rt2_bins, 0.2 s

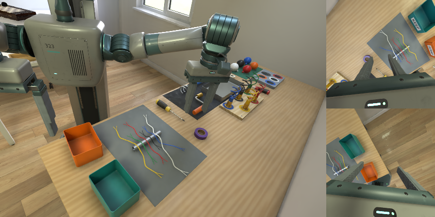R 601 39 263, 0 0 -100, 0 -100 0, 128. L 471 513 232, 0 0 -100, 8 -100 0, 57. Camera 903 290 581, -76 19 -62, 13 98 13

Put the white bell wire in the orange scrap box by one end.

0 128 128 128 128 128 128 0 145 120 101 128 129 157 176
